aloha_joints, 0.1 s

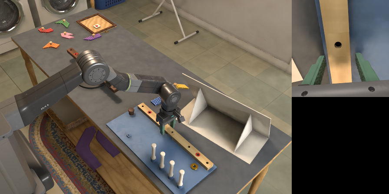R joints 102 81 35 0 63 -102, -158 -688 24, 0 0 -100, 1 100 0, 54. Torso joints 541. Camera -813 -10 1128, 56 -46 -69, -64 -77 0
[1.786, 1.418, 0.619, -0.003, 1.105, -1.777, 0.49, 0.541]

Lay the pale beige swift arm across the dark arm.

[1.787, 1.419, 0.615, -0.002, 1.109, -1.778, 0.13, 0.541]
